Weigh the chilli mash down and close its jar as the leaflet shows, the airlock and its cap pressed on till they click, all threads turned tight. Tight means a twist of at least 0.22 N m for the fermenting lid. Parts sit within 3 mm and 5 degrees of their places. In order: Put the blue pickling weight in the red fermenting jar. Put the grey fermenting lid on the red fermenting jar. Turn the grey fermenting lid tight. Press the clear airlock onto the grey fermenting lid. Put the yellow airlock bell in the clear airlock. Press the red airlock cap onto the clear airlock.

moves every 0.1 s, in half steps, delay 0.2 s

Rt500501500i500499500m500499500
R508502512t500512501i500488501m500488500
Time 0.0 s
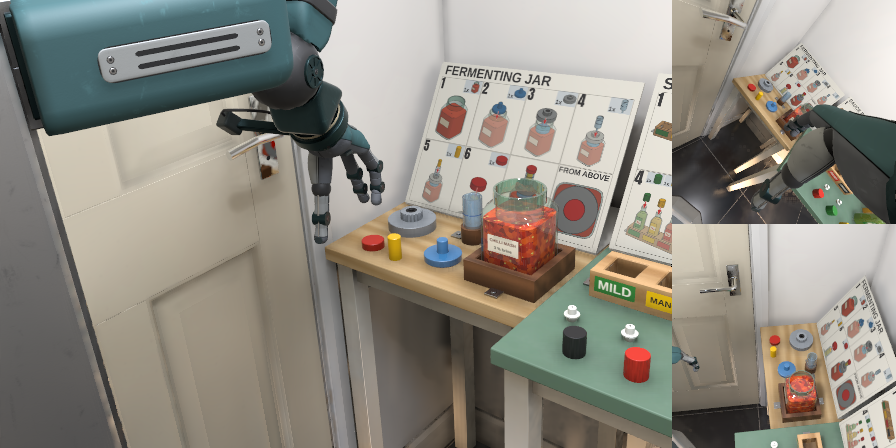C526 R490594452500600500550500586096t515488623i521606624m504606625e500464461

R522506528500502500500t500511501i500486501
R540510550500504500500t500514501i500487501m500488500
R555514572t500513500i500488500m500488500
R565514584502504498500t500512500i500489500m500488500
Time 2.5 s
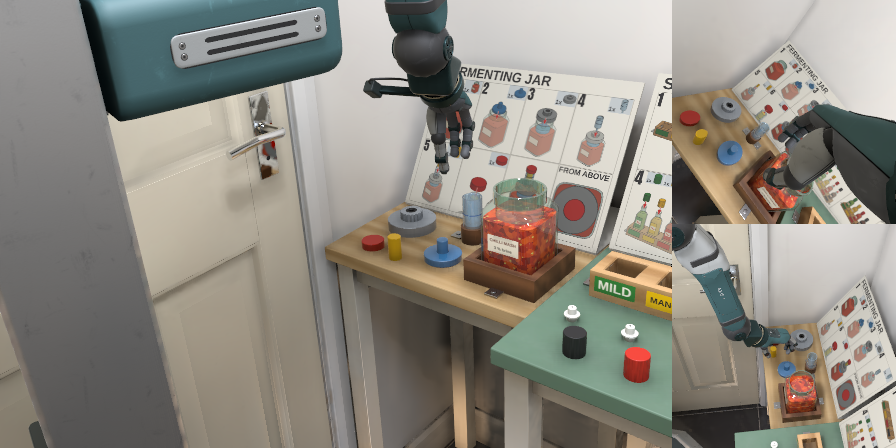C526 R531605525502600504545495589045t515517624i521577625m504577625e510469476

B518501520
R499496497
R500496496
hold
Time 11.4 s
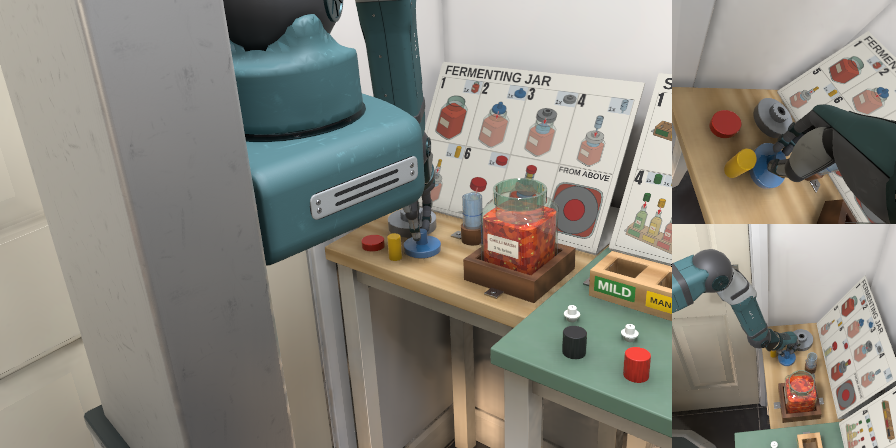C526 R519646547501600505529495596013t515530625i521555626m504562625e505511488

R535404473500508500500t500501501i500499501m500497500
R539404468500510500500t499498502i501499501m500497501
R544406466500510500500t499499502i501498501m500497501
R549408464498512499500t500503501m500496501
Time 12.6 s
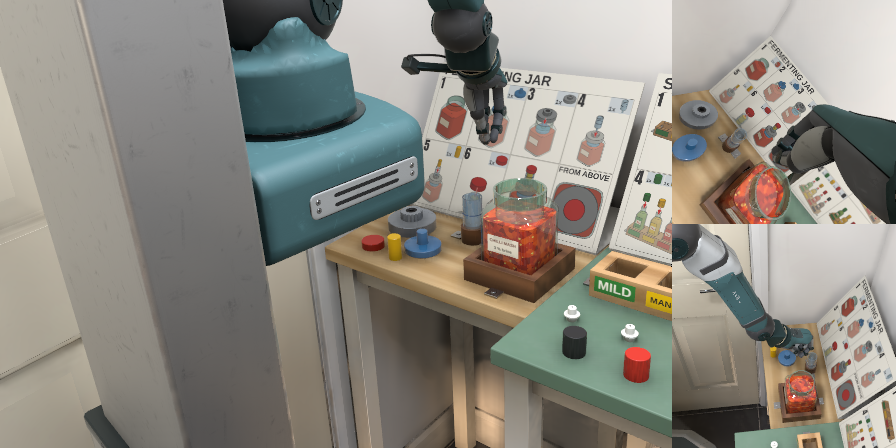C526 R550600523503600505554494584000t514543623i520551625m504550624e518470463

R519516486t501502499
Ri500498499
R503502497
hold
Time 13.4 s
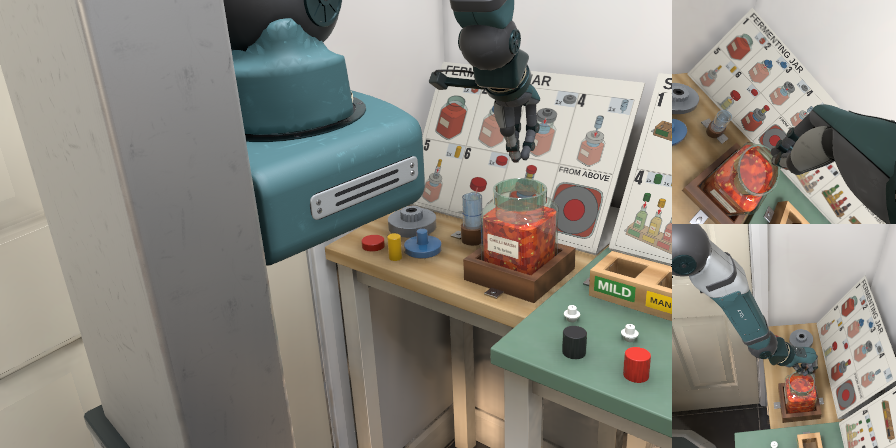C526 R556605518503600505558494581000t514540624i521549625m504551625e521473463

R443540544500486500500t500482500i500520499m500517500
R437552550500484500500
R434558551500484500500t500496500
R434562551500484500500
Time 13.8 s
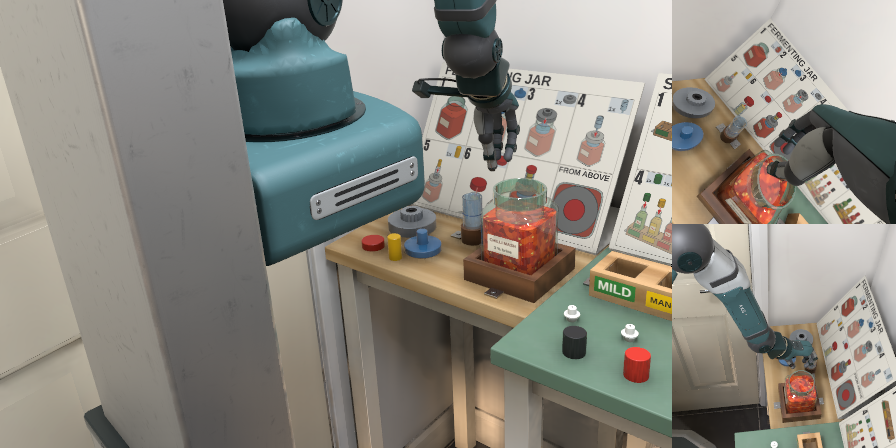C526 R547611526503600504551495586034t514522624i522572626m504570625e517479471

R435564549500484500500t501500500i499499499
R436566547502484501500t501501500
R436568546502486501500
R442568543502486501500
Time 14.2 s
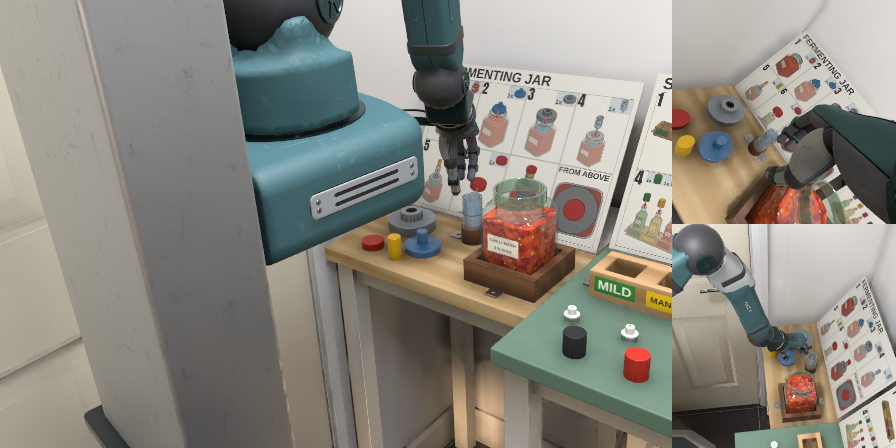C526 R533625537502600504540495592039t515520624i522573625m504573625e512492481

R448564537500488500500
R461552527500492500500
R475536518502494501500
R488518508
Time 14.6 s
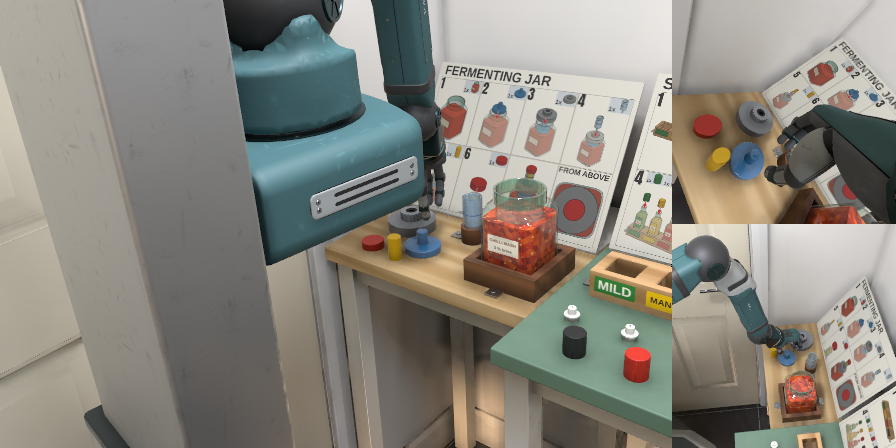C526 R522639545502600504531496595038t515520624i521573625m504573625e506506487

R495504502
hold
hold
R500514500t500504500i500496500m500495500
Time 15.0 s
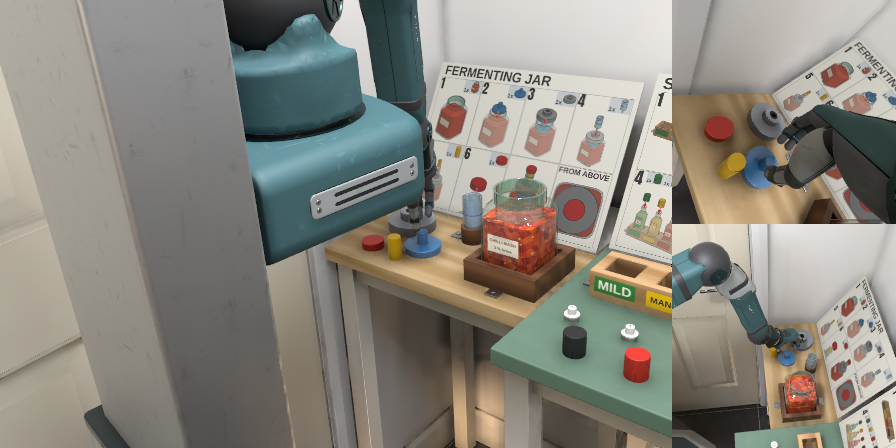C526 R520642547501600505529495596038t515520624i521573625m504573625e505508488

R500528500
R498532499m500495500
R499528502t500503500i500497500m500495500
R500518500t500503500i500497500m500495500
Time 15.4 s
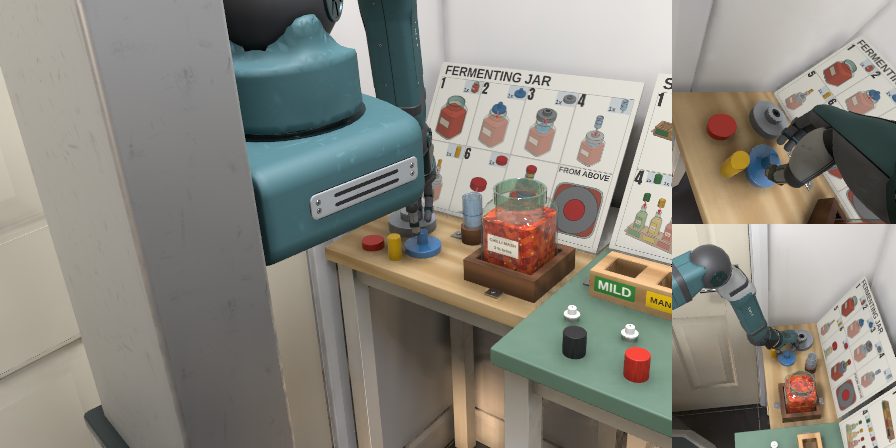C526 R519646547501600505529495596031t515523624i521570625m504569625e505513488

Ri500497500m500495500
Rt500503500i500497500m500495500
Rt500503500i500497500m500495500
Rt500503500i500497500m500495500
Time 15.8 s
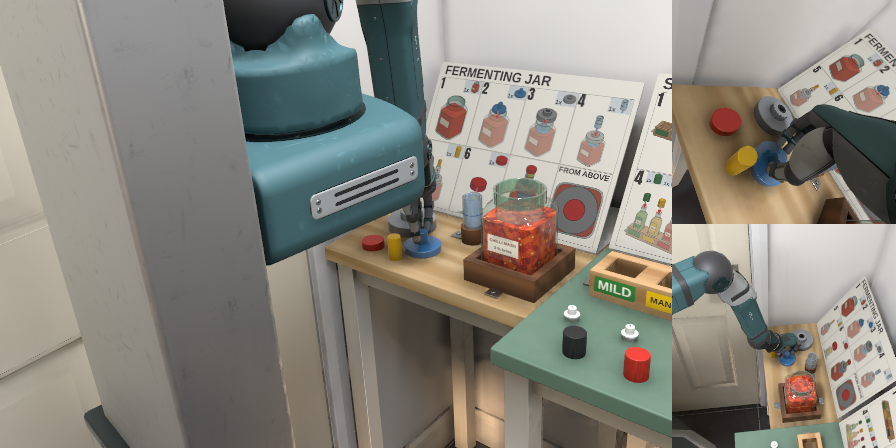C526 R519649547501600505529495596024t515526624i521566625m504563625e505515488

Rt500503501i500496501m500501500
Rt500504500
Rt500499500i500495500m500502500
Ri500493500
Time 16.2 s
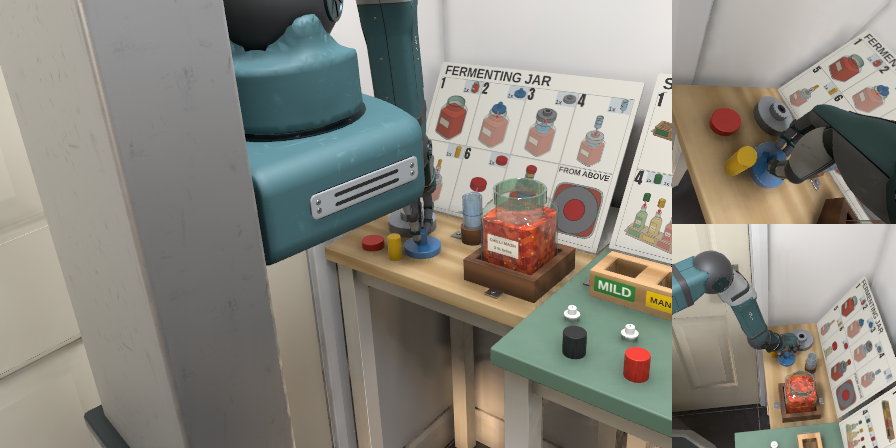C526 R519649547501600505529495596018t516529625i521562626m504561626e506515488

Ri500493500
R500498500i500494500
R500484500t500506499i500496498m500498499
R501470498t501514496i499492496m500495498
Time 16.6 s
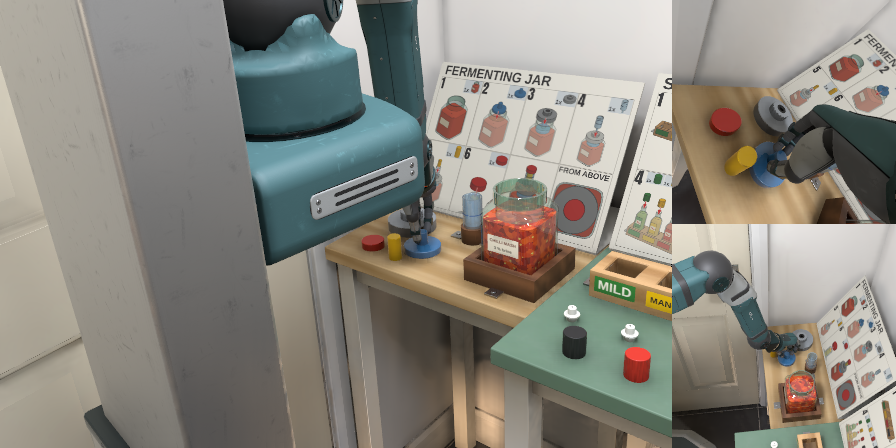C526 R519649547501600505529495596016t515528624i521556626m504562626e505515488

R501466498t501513497i499494497
R500468500t501510497i500495498m500496499
R499480502t500508498i500496498m500497499
R500494500t499497503i501500502m500498502
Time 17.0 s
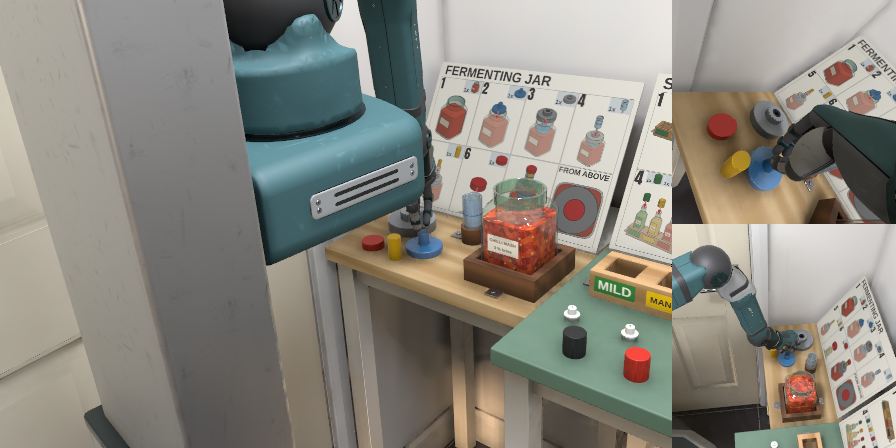C526 R519644547501600505529495596000t516538622i520550623m504558624e505509488

Rt499497503m500498502
Rt500500502i500500501m500497501
Rt500495500i500507500m500506500
Rt500486500i500520500m500514500
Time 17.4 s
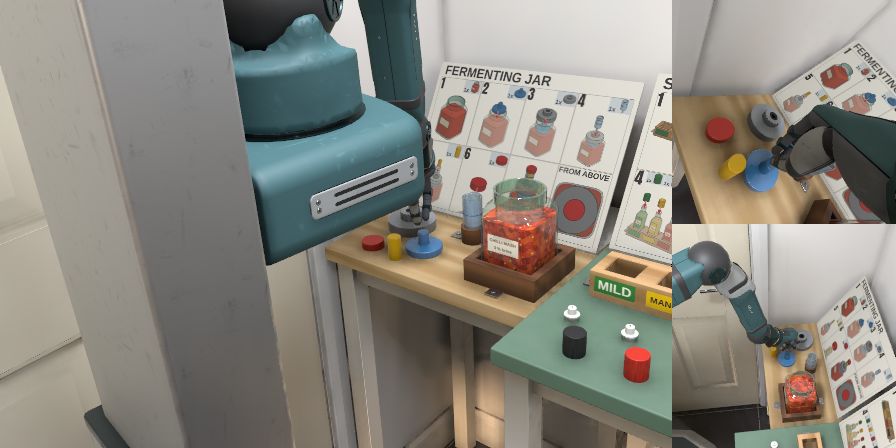C526 R519642547501600505529495596001t515537624i522551626m504555626e505508487

Rm500515500
Ri500514500m500510500
hold
hold
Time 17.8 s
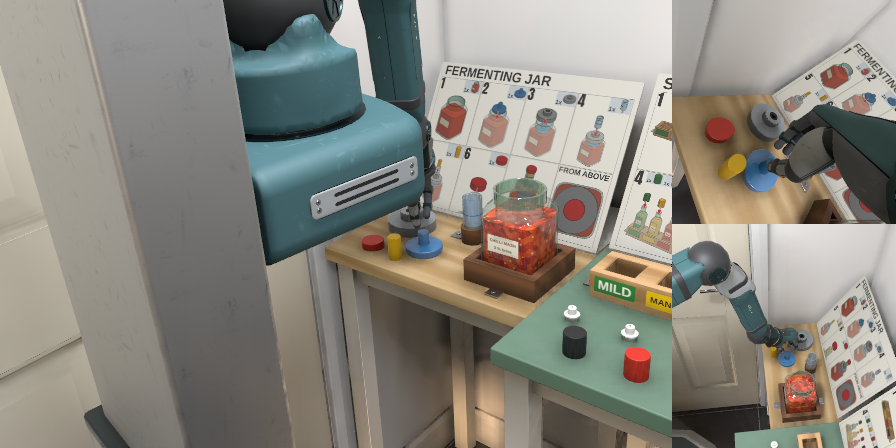C526 R519642547501600505529495596028t515525625i521568626m504568625e505508487

hold
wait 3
R501516496t500505500i500497500m500499500
R504532495t501509498i499495499m500498499
R503538497500500500500t500504500i500498500m500499500
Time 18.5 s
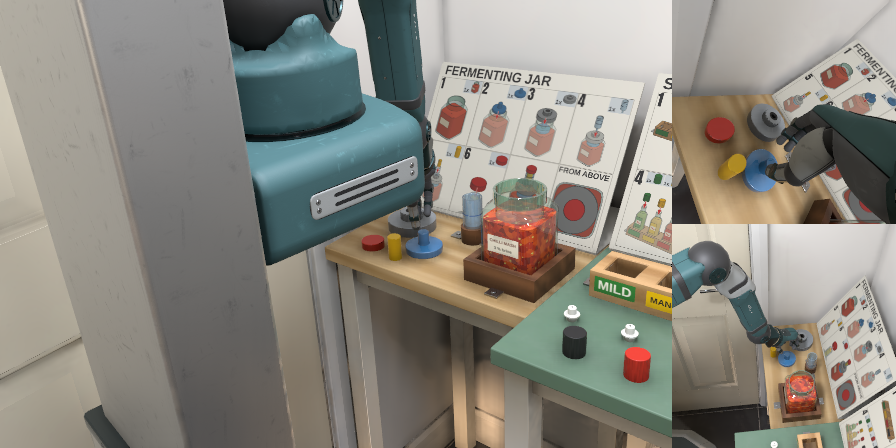C526 R519642547501600505529495596033t515523625i521571626m504571625e505509488

R503534499t500498500m500499500
R501522498
hold
hold
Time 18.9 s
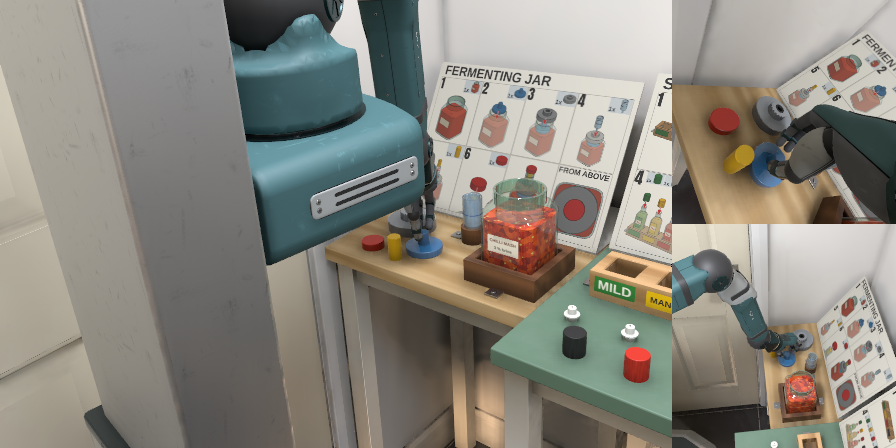C526 R520650546502600505529495596027t515527624i521568625m504569625e506515488

hold
Rt500505500i500494500m500495500
hold
Ri500494500m500495500
Rt500504500i500494500m500495500
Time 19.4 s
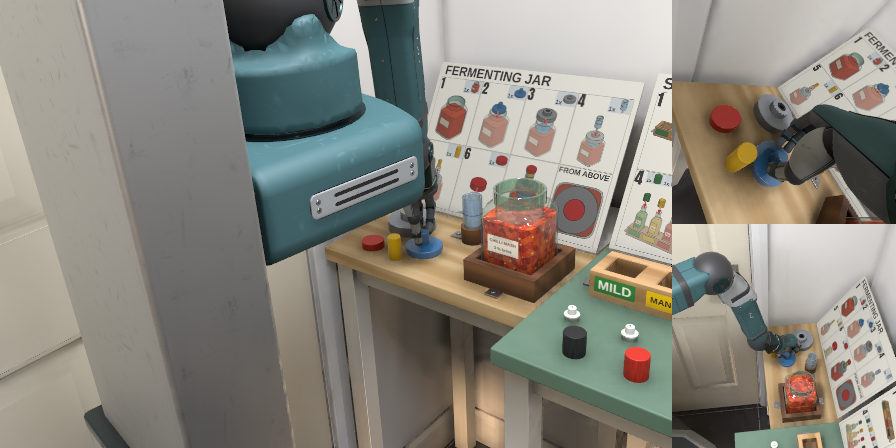C526 R520650546502600505529495595021t515528624i521564626m504565625e506516488

Rt500504500i500494500m500495500
Rt500504500i500494500m500495500
Rt500499500i500493500m501500500
Rt500507498i499495498m501497499
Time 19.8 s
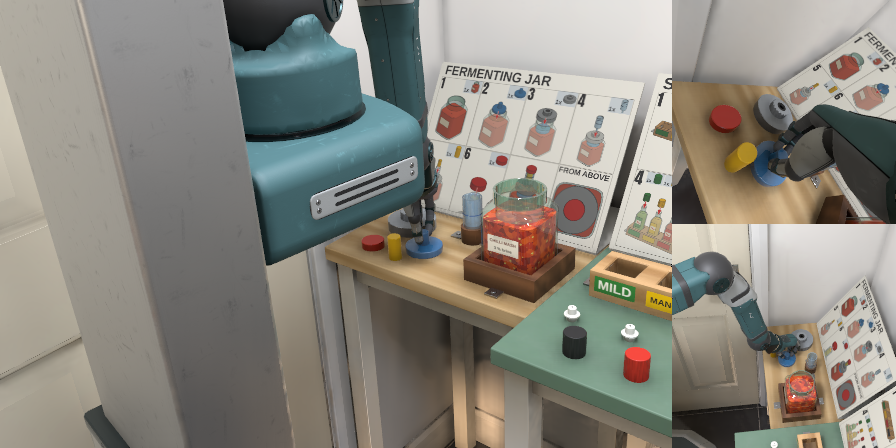C526 R520650546502600505529495595014t515531625i522558626m504561626e506515488

Rt502521492i499488494m501493496
Rt503527490i498486493m500491496
hold
Rm500490496
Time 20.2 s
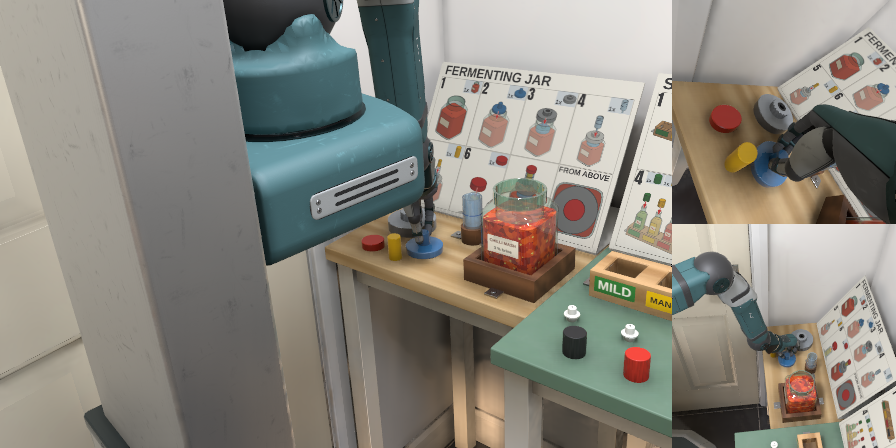C526 R520650546502600505529495595009t515533624i521555625m504561625e506516488

Rt500518493i500490496m501488495
Rt501513495i500490496m500497499
Rt502516493i500487494m500498500
Rt503519491i499486493m500498500
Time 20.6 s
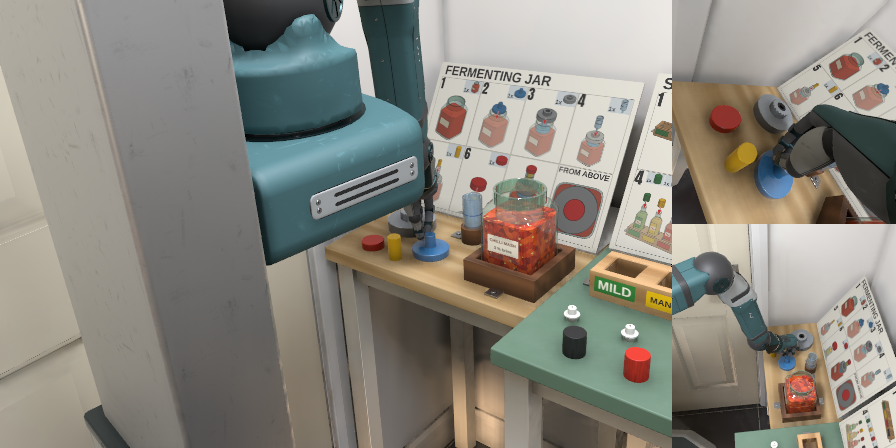C526 R520650546502600505529495595000t516543622i521551624m504552622e506516488

Rt503521490i499484492m500497499
R500492500t502515493i499489495m500501500
R501482498t501499499i501503499m500510502
R501476498t500483502i501516501m500518503
R501476496t500479503i501517502m500517503
R505480493500502500500i501516502
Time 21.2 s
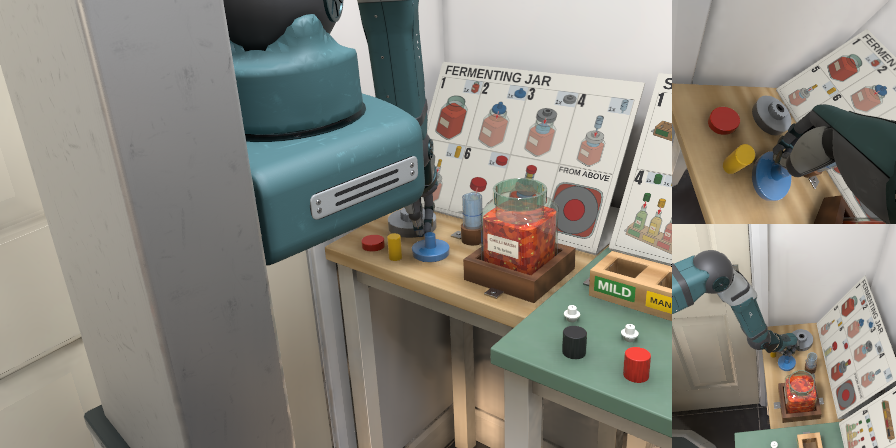C526 R520648546502600505529495595000t515542621i520553624m504557623e506512488

R511488489i500507500
R514492486500504500500i500503500
R515496484500504500500t500499500
R511498489
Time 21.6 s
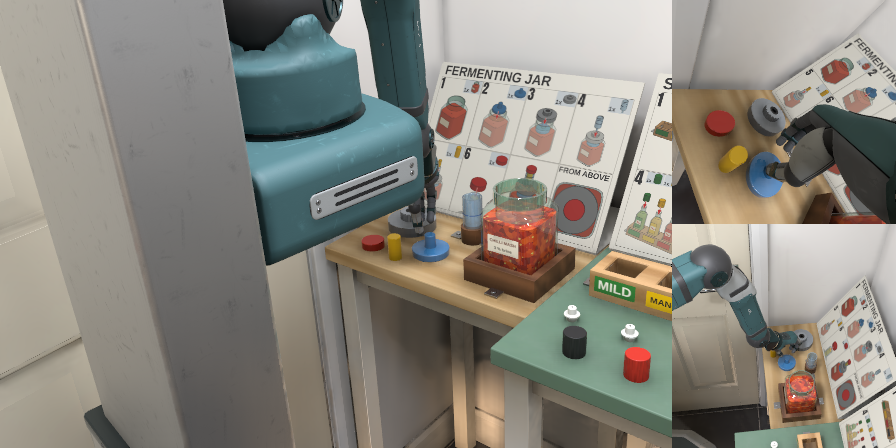C526 R521644545502600505530495595032t515523624i521570625m504570625e507509487

hold
hold
R500514500t500502500i500497500m500498500
R501526498t500503500
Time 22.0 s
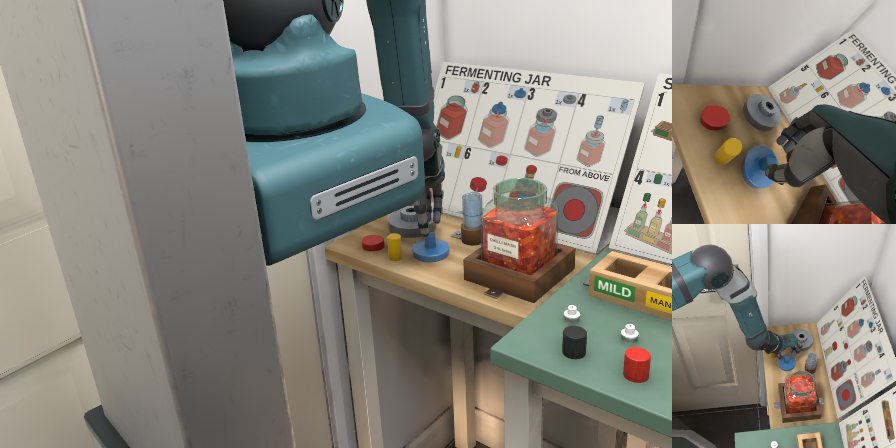C526 R523644543502600505532495595033t515523624i521571626m504570625e508508487

R501530498t501510499i500494499m500496499
R500526500t500503499i500497499m500498499
R498516499t500499500i500501500m499500500
R500504500i500502501m500501501
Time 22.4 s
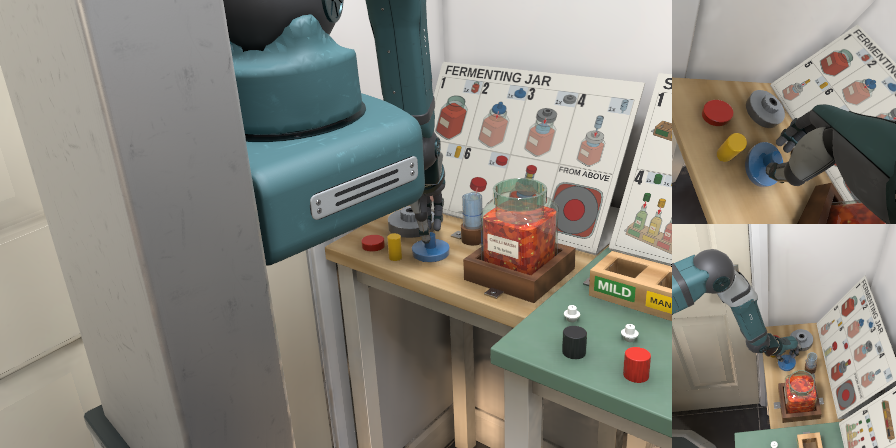C526 R523649543502600505532495595024t515528624i521567625m504567625e508514487

hold
hold
Rt500504501i500494500m500494500
hold
Rt500505500i500493499m500494499
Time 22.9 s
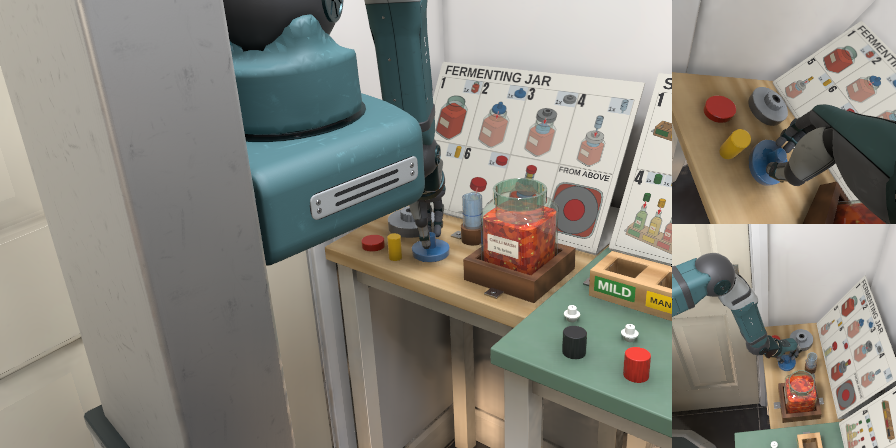C526 R523650543502600505532495595028t515525624i521568626m504568626e508515487

Rt500506500i500493500m500494500
Rt500506500m500495500
Rt500501500i500501500m500495500
Rt500504499i500497499m500499499
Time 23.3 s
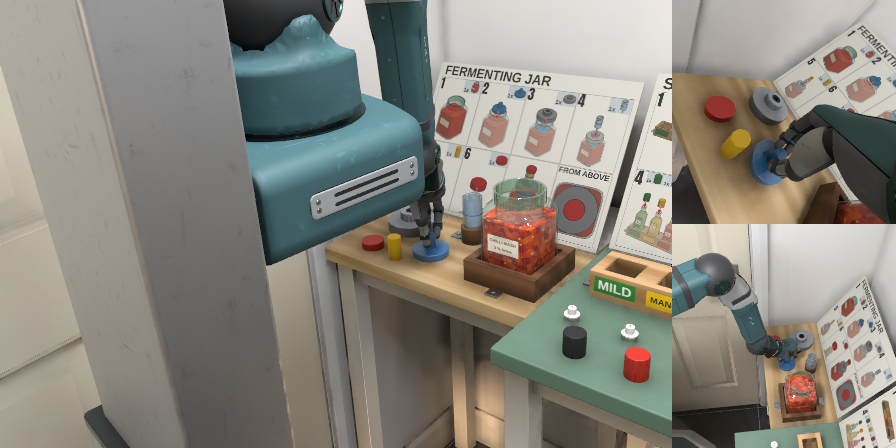C526 R523650543502600505532495595015t515531625i521560626m504560626e508515487

Rt501509497i499495498m500498498
hold
hold
Ri500495498
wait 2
R500486500t501510497i500493498m500497499
R500472500
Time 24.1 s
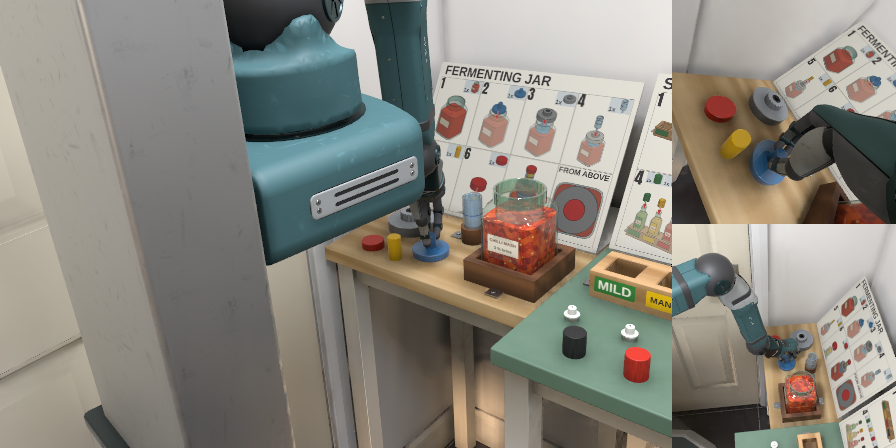C526 R523650543502600505532495595013t515532625i521560625m504560625e508515487

R500464500
R500468500t501510497m501496498
R502480501t501512496i499492497
Ri499491497
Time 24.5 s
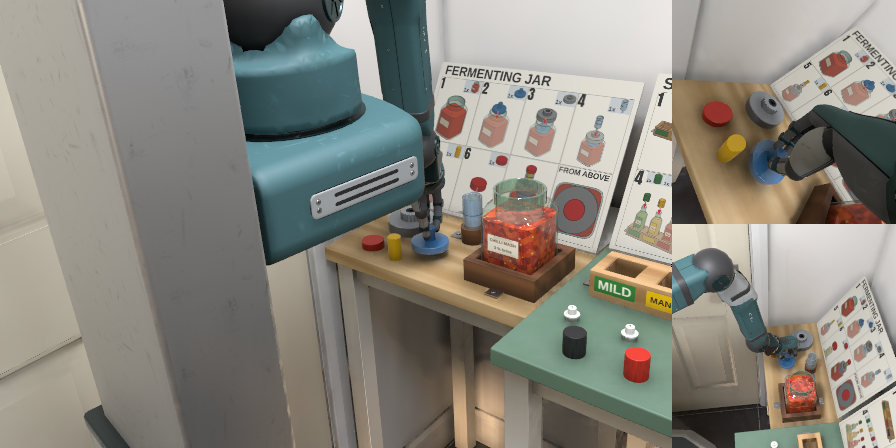C526 R523644543502600505532495595012t515533624i522560626m504560625e508509487

R500498500
Rm500496498
R500494500
R500478500
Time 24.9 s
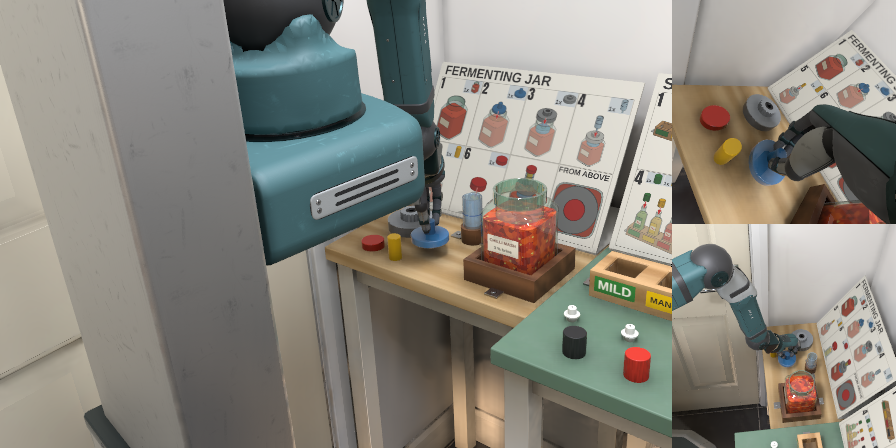C526 R523643543502600505532495595012t515532624i522559625m505560625e508508487

R503456499500502500500
R509430493
R516408487500504500500
R527400481500508500500
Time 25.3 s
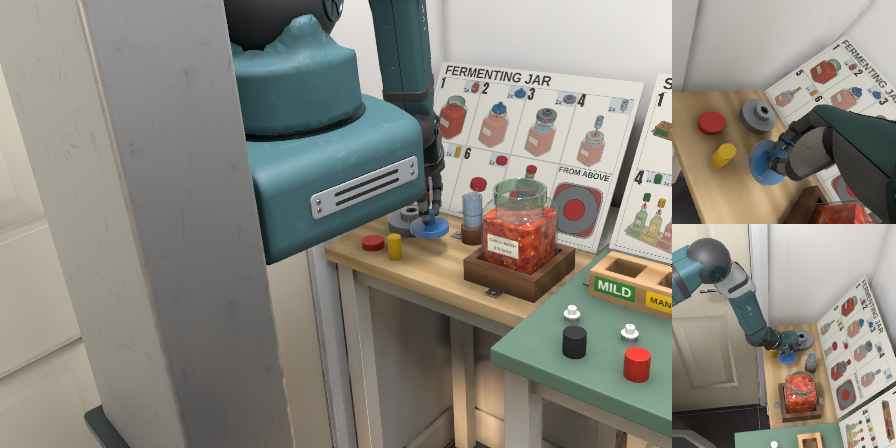C526 R524634542502600505533495594012t515532624i522559625m504560625e508500485

R539404473499510502500
R551414464498512499500
R562424454498514499500
R573440447500518500500
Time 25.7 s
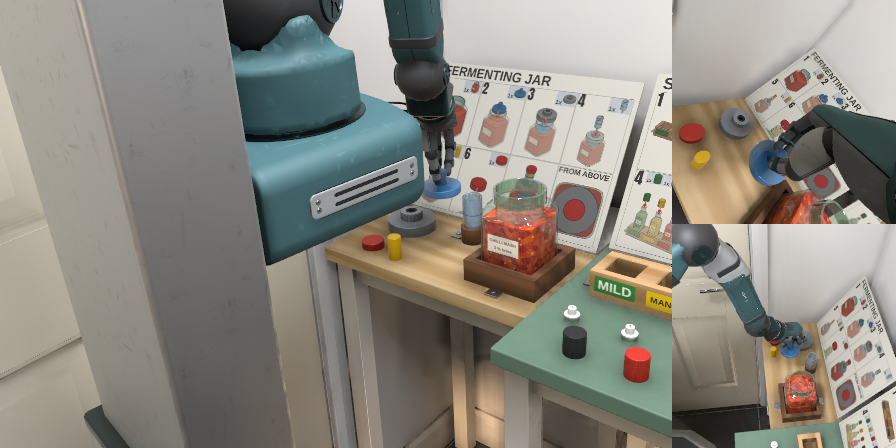C526 R531614537502600505539494592012t515532624i522559625m504560625e510481476

R581460442500520500500
R585480439497522501500
R581494442497520501500
R564502453500516500500
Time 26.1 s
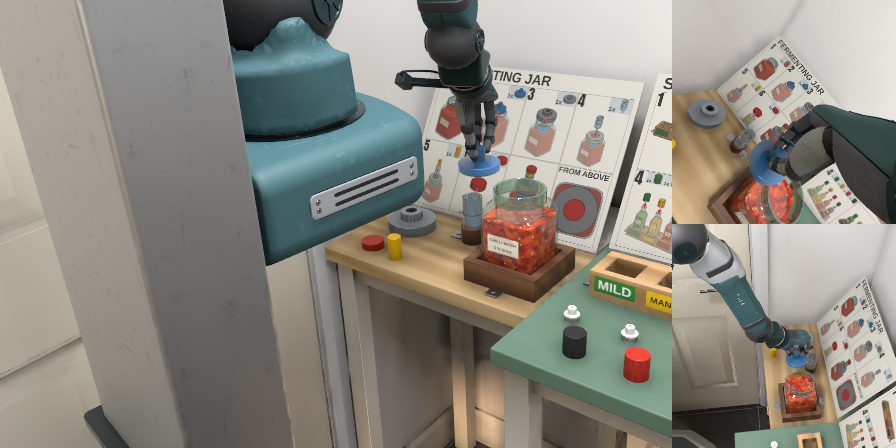C526 R547605525502600505552495585012t515532624i522559625m504560625e517473466

R544506466501510498500
R525506482500506500500
hold
hold
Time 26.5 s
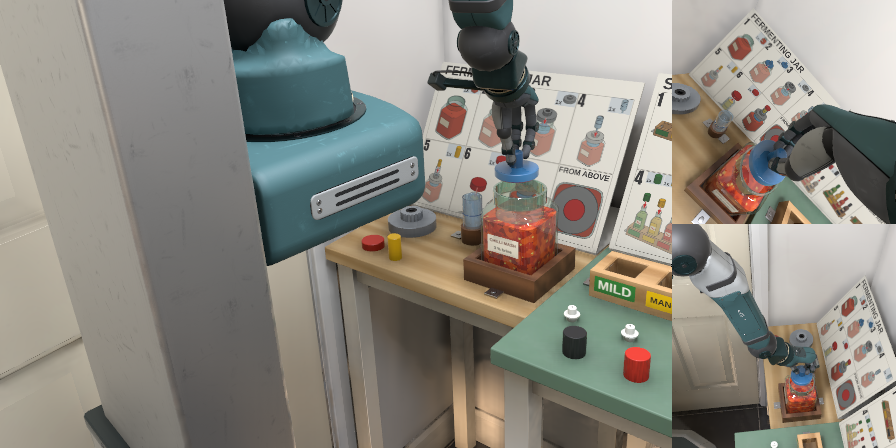C526 R557606518503600504559495580012t515532624i522559625m504560625e522473463

hold
R501498498
hold
R501498498
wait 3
R499514502501498498500
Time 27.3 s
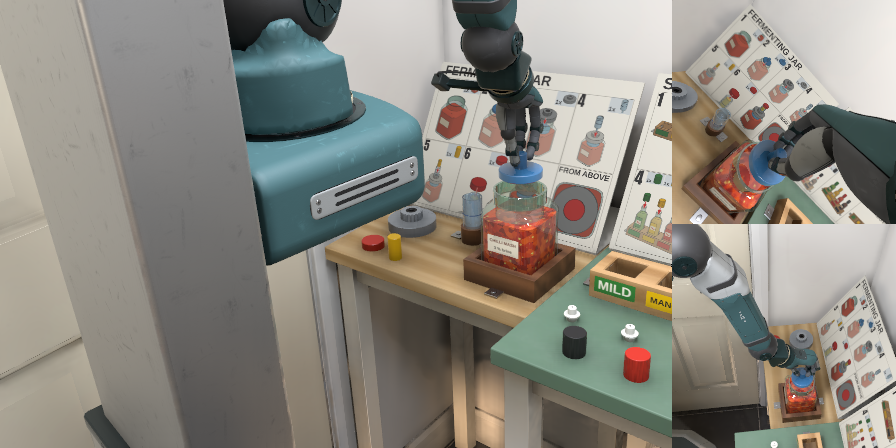C526 R557605517503600504560495580012t515532624i522559625m504560625e522473463

R499528502
R499530502501498498500
R499526502
R498522499
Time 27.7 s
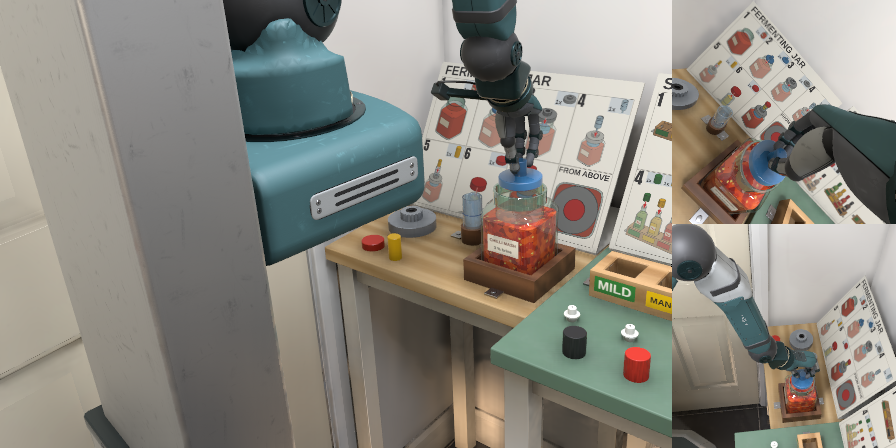C526 R557610518504600504559494581012t515532624i522559625m504560625e524477465

R500518500
R501518498
R501518498
R500516500
